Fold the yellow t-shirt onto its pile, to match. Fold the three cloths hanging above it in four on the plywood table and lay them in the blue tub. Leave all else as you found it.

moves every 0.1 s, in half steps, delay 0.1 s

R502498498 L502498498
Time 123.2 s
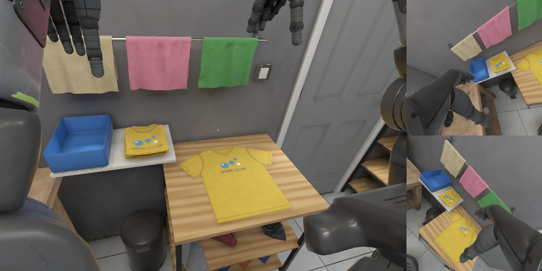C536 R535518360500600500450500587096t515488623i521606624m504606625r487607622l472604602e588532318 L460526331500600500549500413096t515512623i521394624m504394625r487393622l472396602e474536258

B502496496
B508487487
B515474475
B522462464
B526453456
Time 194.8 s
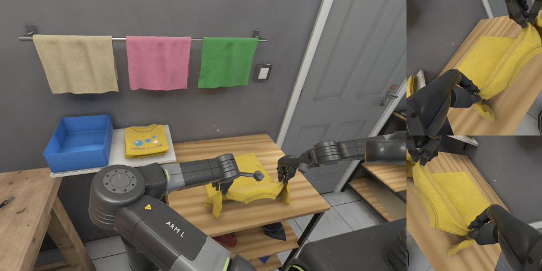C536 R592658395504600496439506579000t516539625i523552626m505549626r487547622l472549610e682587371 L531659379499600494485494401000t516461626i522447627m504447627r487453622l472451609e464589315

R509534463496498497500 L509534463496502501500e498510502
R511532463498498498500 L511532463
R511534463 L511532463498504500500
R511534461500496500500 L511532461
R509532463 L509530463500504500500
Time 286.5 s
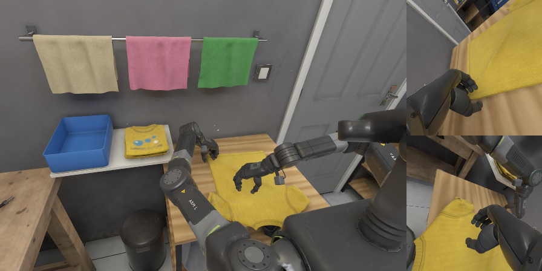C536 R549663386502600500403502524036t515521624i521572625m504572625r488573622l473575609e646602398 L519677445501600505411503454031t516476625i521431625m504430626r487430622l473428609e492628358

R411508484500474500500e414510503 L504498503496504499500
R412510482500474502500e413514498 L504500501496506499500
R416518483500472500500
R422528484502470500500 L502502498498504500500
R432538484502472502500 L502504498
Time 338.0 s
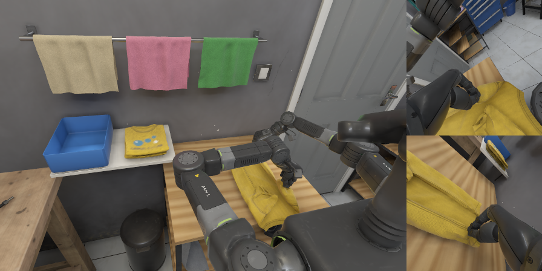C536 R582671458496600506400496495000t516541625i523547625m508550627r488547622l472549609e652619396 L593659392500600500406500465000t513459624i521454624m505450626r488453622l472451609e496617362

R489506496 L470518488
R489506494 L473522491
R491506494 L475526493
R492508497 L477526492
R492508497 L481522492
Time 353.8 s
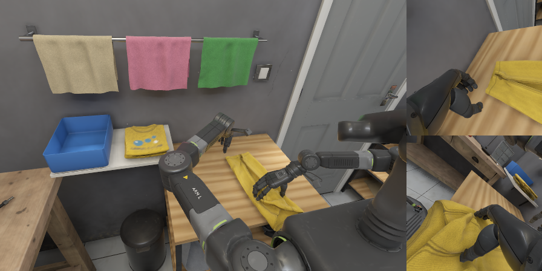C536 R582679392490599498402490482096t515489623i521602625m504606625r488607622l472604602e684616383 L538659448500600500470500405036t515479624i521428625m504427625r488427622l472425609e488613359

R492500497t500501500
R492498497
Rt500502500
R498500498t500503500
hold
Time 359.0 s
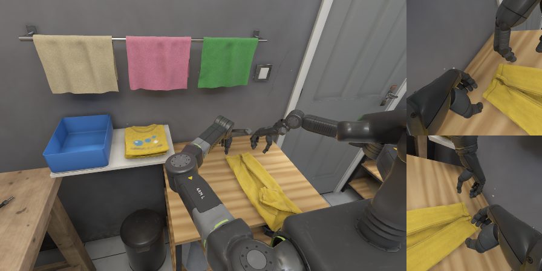C536 R579659449495599491418501557038t515521625i521573625m504574625r488574622l473576609e664605394 L541665452507600497480499402038t515479624i521427625m504427625r488426622l472425609e493617361

R474528552498512502500 L507512507499494496500
R475534548498510502500 L509518506497494495500
R479544537500510502500 L509528506499494496500
R483548525500508500500e453526504 L509536506499494496500e519514506
R489544514e465522500 L508534503501496496500
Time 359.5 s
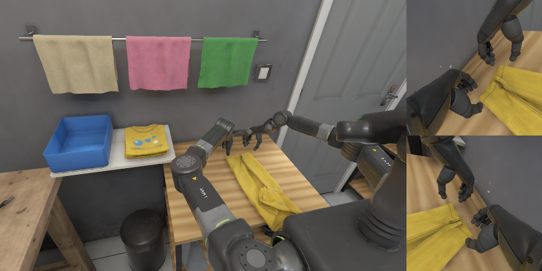C536 R572669463492599488424502565038t515521625i521573625m504574625r488574622l473576609e646613397 L543671455512599496486498401038t515479624i521427625m504427625r488426622l472425609e497620363

R495530505502502500500e480518500 L506524501
R498514500
hold
L498498498
L498498498
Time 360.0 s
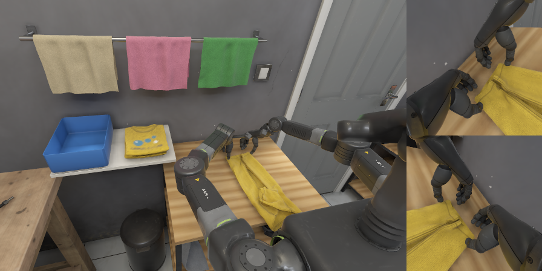C536 R570675465492599489425502566038t515521625i521573625m504574625r488574622l473576609e644615397 L544676456513599496487498401038t515479624i521427625m504427625r488426622l472425609e499622363

hold
hold
R501498496
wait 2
L502500498
R498500498 L506502501
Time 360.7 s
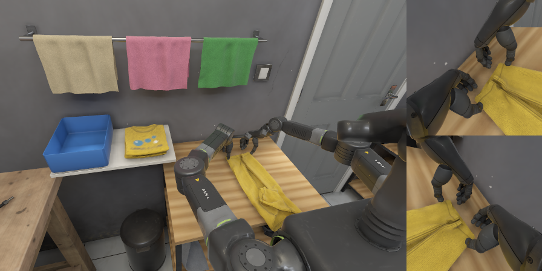C536 R571675465492599489425502566038t515521625i521573625m504574625r488574622l473576609e644615397 L544676456513599496487498401038t515479624i521427625m504427625r488426622l472425609e499622363

R496506497 L509506504
R494510497 L511508504
R494512497 L508512501
R496512497502500502500 L502514498
R499512496 L500512498502500498500
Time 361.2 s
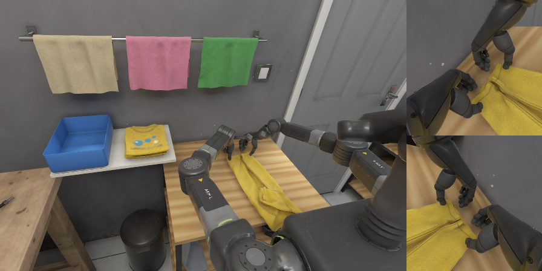C536 R570678465492599489425501566038t515521625i521573625m504574625r488574622l473576609e643617397 L546679457513599496487498401038t515479624i521427625m504427625r488426622l472425609e502624364

R501508496 L500508498
R501502496502500500500 L499504496
R500500498 L499500496502500500500
hold
R498498498
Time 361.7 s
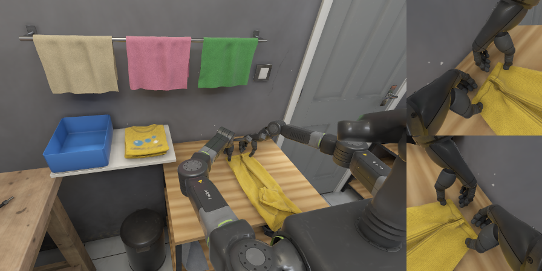C536 R570680465491599490425500567038t515521625i521573625m504574625r488574622l473576609e644618397 L546680457514599498487500401038t515480624i521427625m504427625r488426622l472425609e501624363

hold
L500502498
R500500498t499500499 Lt500500501
hold
R498502498
hold
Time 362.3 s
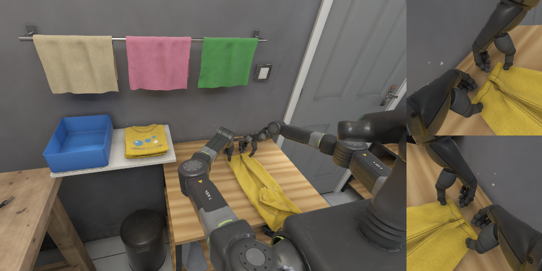C536 R570680465491599490425500567038t515520624i521573625m504574625r488574622l473576609e644618397 L546680457514599498487500401038t515480625i521427625m504427625r488426622l472425609e501624363

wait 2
Rt500504501i500496501m500495500r500495500l500495500 Lt500493500i500505500m500505500r500505500l500506500
hold
Ri500495500m500495500r500495500l500495500 Lt500493499i500505500m500505500r500505500
R500500498t500506500i500492500m500495500r500495500l500495500 L498502498t500493499i500505500m500505500r500505500l500505500
Rt500506500m500495500r500495500l500495500 Lt500494499i500505500m500505500r500505500l500505500
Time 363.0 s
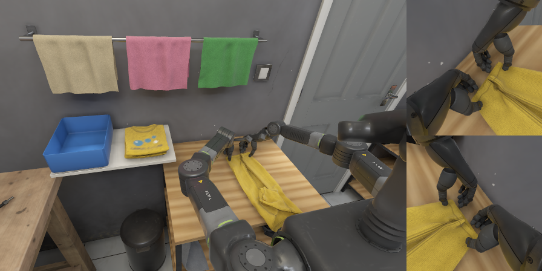C536 R570680465491599490425500567032t515522625i521569626m504569625r488569622l473571609e643619397 L546680457514599498487500401028t515475625i521432625m504431625r488431622l472430609e502624363

Rt500506500i500493500m500495500r500495500l500495500 Li500505500m500505500r500505500l500505500
Rt500507500i500492500m500495500r500495500l500495500 Lt500496500i500505500m500505500r500505500l500505500
Rt500507500i500493500m500495500r500495500l500495500 Li500505500m500505500r500505500l500505500
Rt500508499i500492499m500495500r500495500l500495500 Lt500496500i500505500m500505500r500505500l501505500
Rt499508499i500492499m500494500r500495500l500495500 Lt500495500i500506500m500506500r500505500l501505500
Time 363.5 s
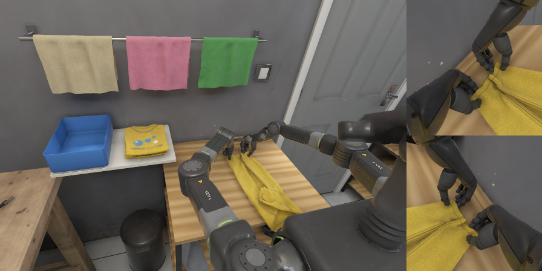C536 R570680465491599490425500567014t516530625i521557626m504560626r488560622l472562609e643618397 L546680457514599498487500401014t515469625i521440626m504440626r488440622l472439609e501625363

Rt499508499i500493499m500494500r500495500l500495500 Lt499495500i500506500m500506500r500505500l500505500
Ri500494499m500494499r500495500l500495500 Lt499495500i500506500m500506500r500505500l500505500
Rt500506500i500495499m500494500r500494500l500495500 Lt499494500i500506500m500506500r500505500l500505500
R500502498t500502499m500494499r500494500l500494500 Lt500493500i500507499m500506500r500505500l500505500
Rm500494499r500494500l500494500 Lt500492499i500507498m500506499r500505500l500505500
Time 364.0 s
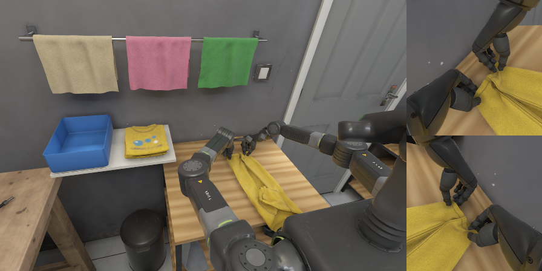C536 R570680465491599490425500567002t515535625i522550626m504554626r488553622l472555609e643618397 L546680457514599498487500401003t515465625i521447626m504448626r487447622l472446609e501624363

Rt500510497i499496498m500497498 Lt500490497i499506498m500503498r500505500
Rt501522493i498491496m501495497 Lt501478492i498512495m501506496
Rt503532488i498486494m501493496 L498502498t503467485i498517492m501509495
Rt503535485i498484493m501492496 Lt504465484i498519491m501510495
hold
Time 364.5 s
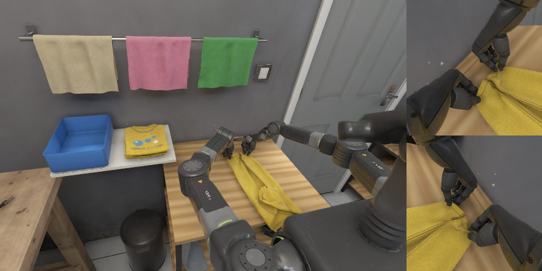C536 R569680465491599490425500567000t515536625i520549625m504550625r488547622l472549609e643619397 L546680457514599498487500401000t515463625i520448626m504451625r487453622l472451609e501624363

Li499520491
hold
hold
L500502498
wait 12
R500494498 L501494496
R500486498 L501486496
R501476496 L501476494500498500500
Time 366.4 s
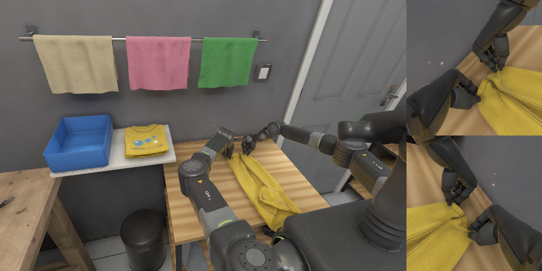C536 R570680465491599490425500567000t515537625i522550625m504550625r488547622l472549609e643618397 L546680457514599498487500401000t516462625i522449626m506451626r487453622l472451609e501624363

R499468494 L501468492
R501462494500500502500t503533485m500493496 L502464490
R501464494 L502464490502500500500
R501466492 L504466489502500498500
R502466488502500502500i497481491m501493496 L502468488504500499500
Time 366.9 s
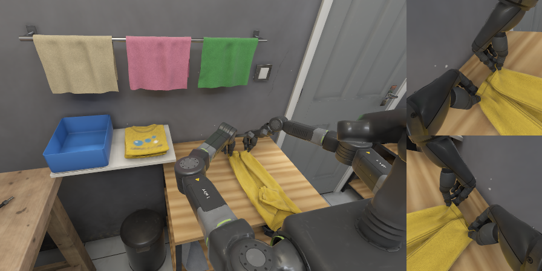C536 R570672464490599490425499566000t515539625i522551626m504549625r488547622l472549609e646614397 L547672455514599499488500401000t516462625i522449626m506451626r487453622l472451609e498621363

R505468485503500505500 L502468486504500499500
R507468483503500505500 L505468485504500499500
R505474485504498503500 L504474487504500499500
R504482489504500503500 L502482488
R501490492502500502500 L499490492502500500500m499510495
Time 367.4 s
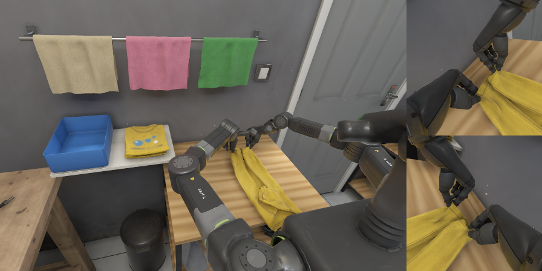C536 R571665461487599492425496566000t516540625i522552626m504549625r488547622l472549609e653611396 L548665453515599503488504401000t516462625i522449626m506451626r487453622l472451609e493618361

hold
hold
hold
R501490494 L501490494
R504480489e509484497 L504480489502500500500
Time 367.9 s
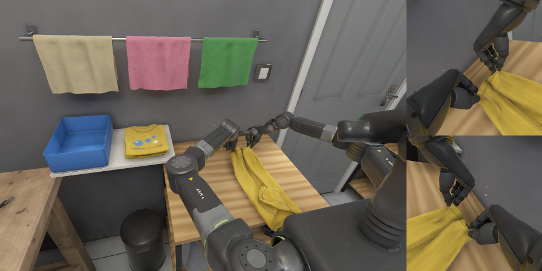C536 R571664461487599493425495566000t516540625i522552626m504549625r488547622l472549609e654611396 L548664452514599503488505401000t515461625i522450626m503451626r487453622l472451609e493618361

R507468483502500502500 L505468483504500499500
R508462477504500503500 L508462477e483480493
R509462473504500503500 L507462473504500499500
R509462471 L509462471
R509462471502500502500 L509464471504500501500
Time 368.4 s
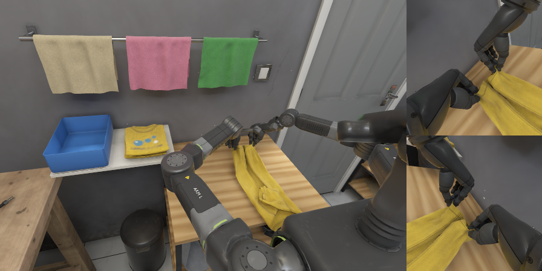C536 R573656456485599495425492566000t516540625i522552626m504549625r488547622l472549609e661605395 L550656447515599506488508401000t514460625i522450626m503451626r487453622l472451609e488614359

R510464469503500505500 L510464469504500499500
R512466466503500505500 L510468465504500499500
R513468464504500503500 L513468464504500499500
R513472462504500503500e531480485 L513470464504502499500
R513474462503500505500 L513472462504502499500
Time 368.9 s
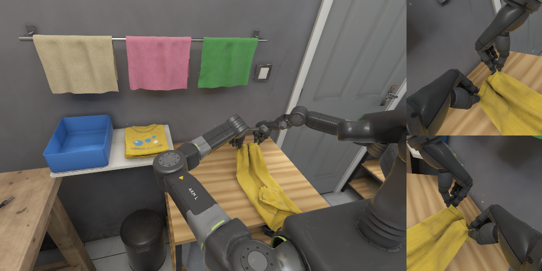C536 R576648448482598498426488566000t516540625i522552626m504549625r488547622l472549609e670601391 L553648439516598510488512401000t514460625i522450626m503451626r487453622l472451609e484611356

R513474462503500505500 L513476460506500499500
R513478462501500504500 L513480462506500501500
R512482468502498502500 L510482467504500499500
R509488475502498502500 L507488475502500498500
R503494484 L502494486
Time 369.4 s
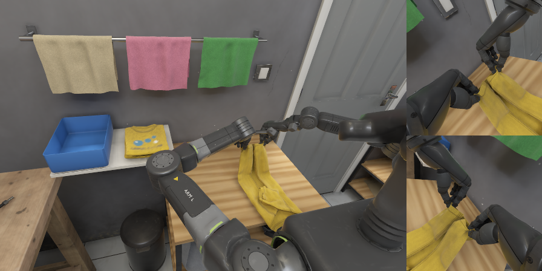C536 R579643440478598500426484565000t516540625i522552626m504549625r488547622l472549609e677599388 L556643431516598515488517402000t514460625i522450626m503451626r487453622l472451609e481610354

L501496494
hold
hold
L498498498
B492499500
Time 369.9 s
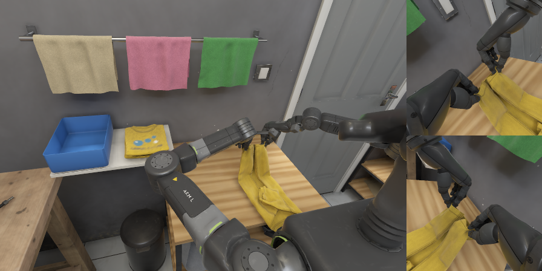C536 R580642438478597500426483565000t516540625i522552626m504549625r488547622l472549609e678599387 L557642430516598515488517402000t514460625i522450625m503451626r487453622l472451609e480610354

B479498500
B463496500
B452494500
B445494500
B444494500
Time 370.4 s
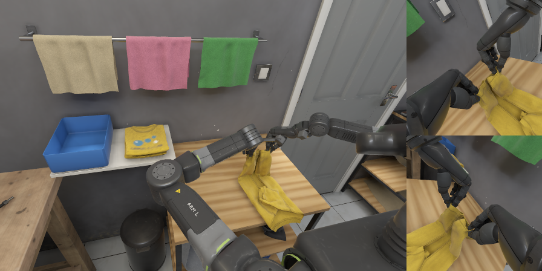C536 R586642422478598501426483565000t516540625i522552626m504549625r488547622l472549609e686599368 L562642413516597515488517402000t514460625i522450625m503451626r487453622l472451609e487610335

R497502504 B450494500
L497504506500500500500 B462495500
B476498500
hold
hold
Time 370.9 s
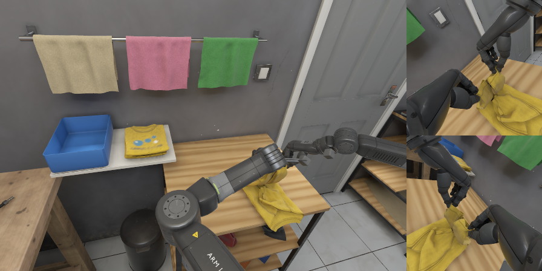C536 R594642402477597501426482565000t516540625i522552626m504549625r488547622l472549609e692599351 L571642393516597516487518402000t514460625i522450625m503451626r487453622l472451609e494610318

hold
L498498500
hold
hold
hold
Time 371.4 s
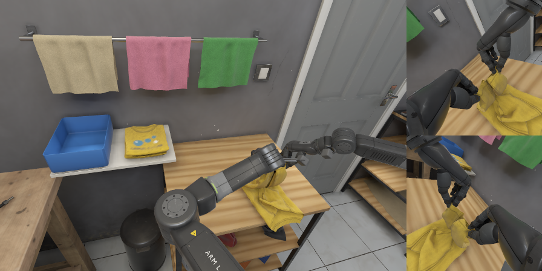C536 R593642403478598500426483565000t516540625i522552626m504549625r488547622l472549609e692599352 L570642395516598515487517402000t514460625i522450625m503451626r487453622l472451609e493610319

hold
hold
hold
hold
R502502490504502503500 L502502488504498499500
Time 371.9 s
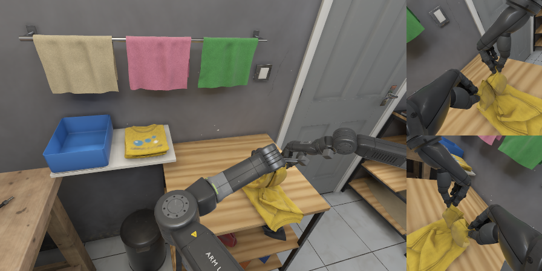C536 R593642403478598500426483565000t516540625i522552626m504549625r488547622l472549609e692599352 L570642395516598515487517402000t514460625i522450625m503451626r487453622l472451609e493610319

R505508483505504507500 L504508480509496497500
R509516471508508512500 L505516470513494498500
R512522466510510514500 L508520467517492497500
R513526464510510514500 L511526463517490495500
R510528465510508514500 L510528465517490495500
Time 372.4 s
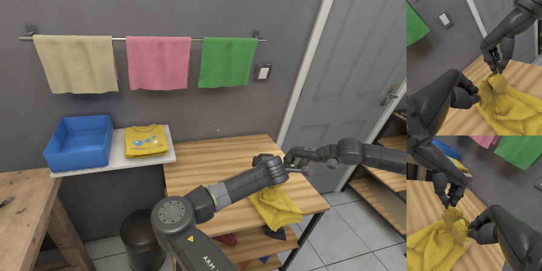C536 R595646398470595508432473568000t516540625i522552626m504549624r488547622l472549609e700604347 L571646389517595526493527404000t514460625i522450625m503451626r487453622l472451609e491616316

R510528467510508514500 L508530467515492495500
R510532469508508514500 L508534469515492495500
R509534471506508511500 L507536471513492494500e500540490
R509536473506508511500 L509536473513494494500e502538490
R508536477506506511500 L506536477513494496500
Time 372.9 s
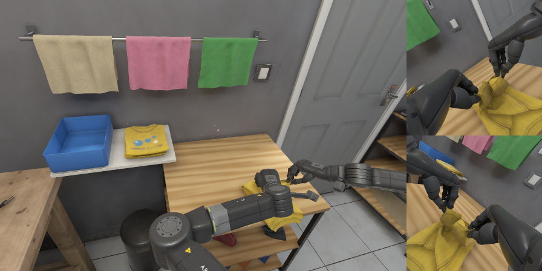C536 R597655391460590517441461570000t515541625i522552626m504549624r488547622l472549609e706615341 L574655382519590540502540408000t514460625i522451625m503451626r487453622l472451609e490627313

R508534479506506511500 L506534479511494496500
R505530483504504509500 L505530483509496496500
R504522489503502507500 L502522486505498495500
R501510494 L501510492502498498500
R499502496 L499502496
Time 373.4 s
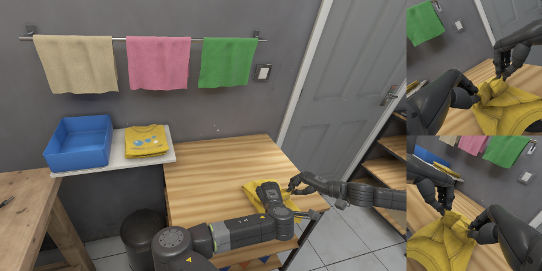C536 R599663387454586522447453571000t515541625i522552626m504549624r488547622l472549609e709623337 L575663378521586547507547412000t514460625i522451625m503451626r487453622l472451609e491635310

hold
hold
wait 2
R498498500
hold
hold
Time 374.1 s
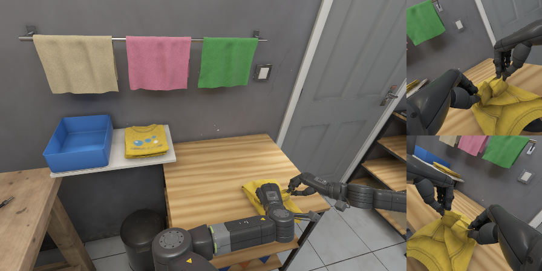C536 R599663387454586522447453571000t515541625i522552626m504549624r488547622l472549609e709623337 L575663378520586547507547412000t514460625i522451625m503451626r487453622l472451609e491635310

R498498498
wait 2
R501502494502502502500 L499500494504500499500
R504506491505504505500 L500504490507498497500
R509510485506504509500 L501512482511496498500
R511512482508504512500 L502514480513496498500
R510516479510504512500 L502518476515496497500
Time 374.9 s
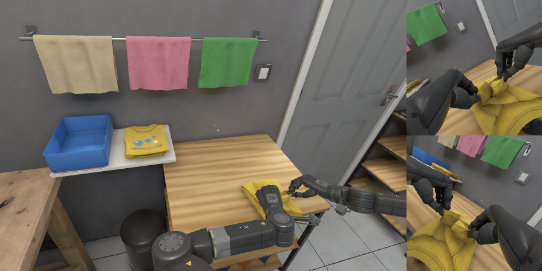C536 R599664386451584525450450570000t515541625i522552626m504549624r488547622l472549609e710626334 L575664377521583551509551414000t514460625i522451625m503451626r487453622l472451609e491638309

R510518479512504512500 L502516478517494497500e505530485
R509518481512506512500 L504518478516494499500
R508518481512506512500e508534469 L504518480516496499500
R506518481512504512500e506534469 L504520478517496497500
R506518481512504512500 L504518480519494497500
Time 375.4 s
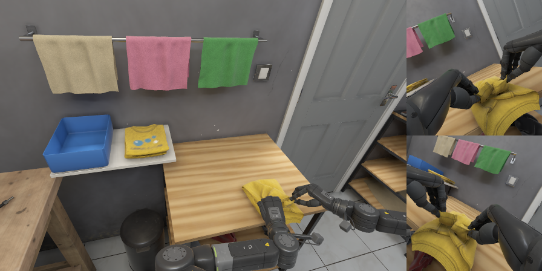C536 R602669381444575535459438567000t515541625i522552626m504549624r488547622l472549609e713636325 L577669372519575563513562422000t514460625i522451625m503450626r487453622l472451609e493646305

R505520483514506513500 L504520480518494499500
R505520483514506513500 L506520481518496499500
R505520483514504511500 L505520483518496499500
R505518483514504511500 L505520483518496501500
R502514486513504508500 L504516487516496501500
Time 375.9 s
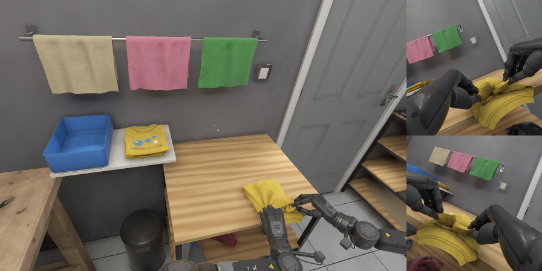C536 R604674377437562547470426560000t515541625i522552626m504549624r488547622l472549609e713649313 L578674367517562576517575435000t514460625i522451625m503450626r487453622l472451609e497656299

R502512490509502506500 L502510490512496500500
R499506494506502503500 L501504494
hold
hold
hold
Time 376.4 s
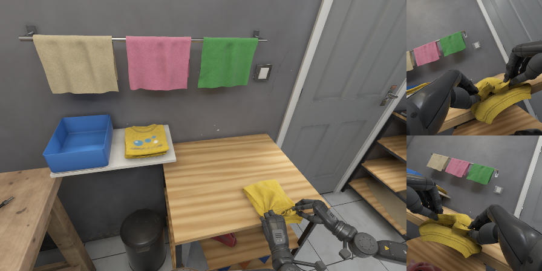C536 R604676375436557551475421556000t515541625i522552626m504549624r488547622l472549609e713652311 L579676366515557581518579441000t514460625i522451625m503450626r487453622l472451609e498659298

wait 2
R501498496502500502500 L499500496502500500500
R501500494506500503500 L501502494506500501500e502500502
R502502490508500503500 L502504490508500501500
R504504489509500506500 L504502489512500502500
R504504487511500506500 L503504484512500502500
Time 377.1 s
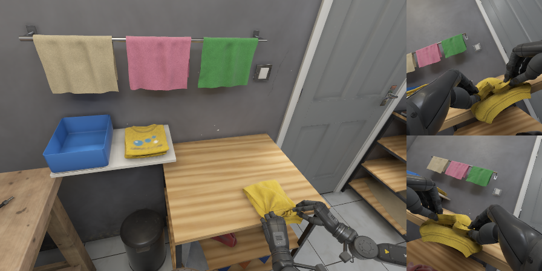C536 R605677374435554553476419553000t515541625i522552626m504549624r488547622l472549609e713653309 L579677365515554583517581444000t514460625i522451625m503450626r487453622l472451609e499659298

R503504484511500506500 L503504484512500502500
R503504484511500506500 L505504485512500502500
R502504486509500506500 L504504487512500502500
R502502488507500505500 L502502490510500502500
R501502492506500503500 L501502492508500501500
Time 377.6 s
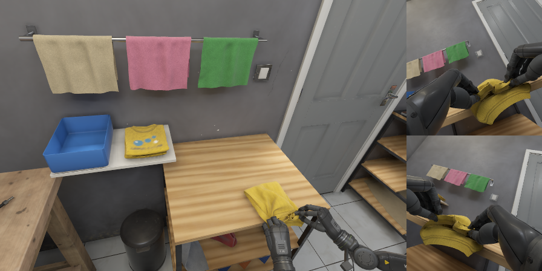C536 R606678371432545558481413545000t515541625i522552626m504548624r488547622l472549609e713654306 L580677361513545588515587453000t514459625i522451625m503450626r487453622l472451609e501662296

R501500496
R500498498502500500500
L498498500
R498498500
hold
hold
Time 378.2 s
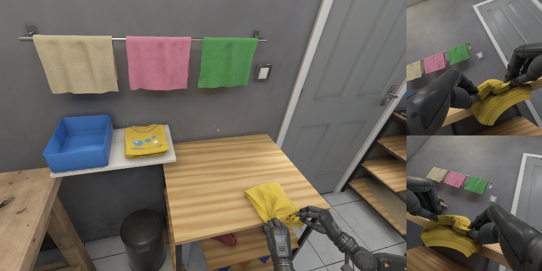C536 R606678370432543559482412543000t515541625i522552626m504548624r488547622l472549609e713655306 L581678360513543589514588456000t514459625i522451625m503450626r487453622l472451609e501663296

R498498502
L496500499
hold
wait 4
R500500498500502500500
R501500494500504500500 L500498498
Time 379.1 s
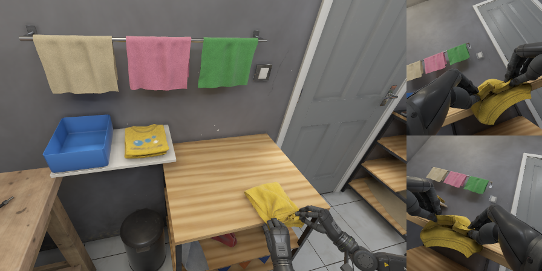C536 R606678370432543559482412543000t515541625i522552626m504548624r488547622l472549609e713655306 L580678361513543589514588456000t514459625i522451625m503450626r487453622l472451609e501663296

R501500492502508500500 L501500496502504500500
R500500490502510500500 L501500494
R500500488502510500500 L499500496502504500500
R502500488502508500500 L499500496502506500500
R502500488504510501500 L499500496504506501500
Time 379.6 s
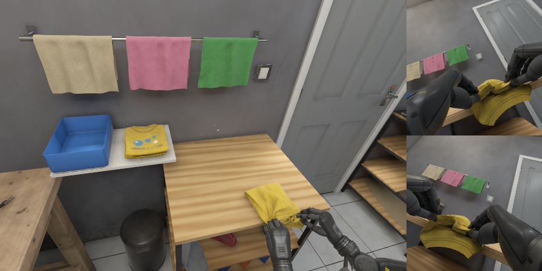C536 R607678369435542564485411543000t515541625i522552626m504548624r488547622l472549609e712657303 L581678360515542590513589456000t514459625i522451625m503450626r487453622l472451609e500663295

R502500488504510501500 L501500494
R500500490502508500500 L501500496502504500500e497494506
R499500492 L501500496
R499498496500502500500
L498500500
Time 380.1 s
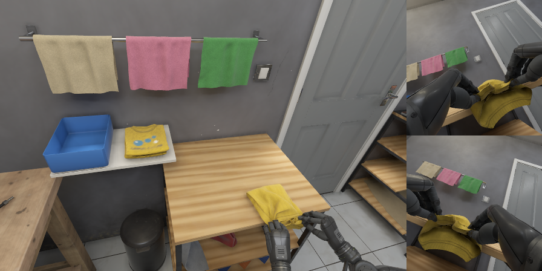C536 R608678366440540569489410542000t515541625i522552626m504548624r488547622l472549609e711659300 L581678359519540590511590458000t514459625i522451625m503450626r487453622l472451609e499662296

hold
R500500500
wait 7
Rt503524489i497486494m500499499r499505501l498504501
Rt500495502i499512503m499522505r498523505l495521503
Rt500460502i501538502m500546504r496550502l497544498
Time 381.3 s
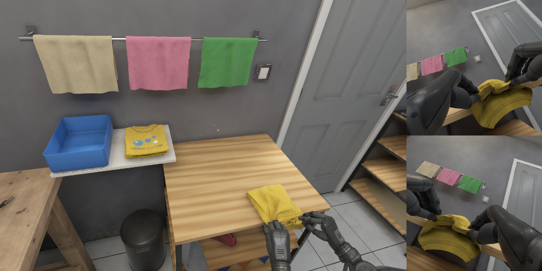C536 R608678366440540569489410542000t515541624i521553626m504550625r487550623l471551610e711659300 L581678359519540590511590458000t514459625i522451625m503450626r487453622l472451609e499661296

Rt501452500i500550498m500549501r498548499l502546493
Rt501455496i500541496r502530497l504531491
Rt500477495m501515496r504513497l503514494
Ri500510497m500508497r503507498l501506497
Rm500505499r501505498
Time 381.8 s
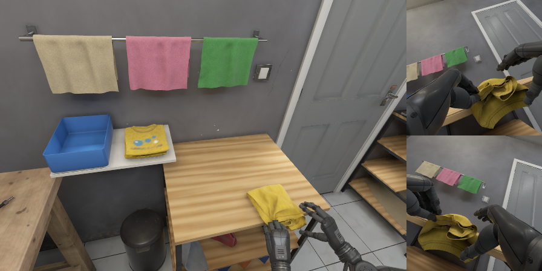C536 R608678366440540569489410542096t515489623i521605625m504604626r488604623l471602604e711659300 L581678359518540590511590458000t514459625i522451625m503450626r487453622l472451609e499661296

hold
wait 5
R498498498
R501498494502500500500
R502498490
R504500487504500501500
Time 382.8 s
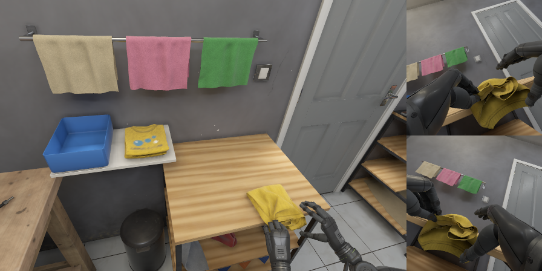C536 R608678365440540569489410542096t515488623i521606624m504607626r488607622l471604602e711659300 L581678359519540590511590458000t514459625i522451625m503450626r487453622l472451609e499661296

R507500485504500501500
R507500485504500501500
R507500485504500501500
R507500485506500501500
R507502485
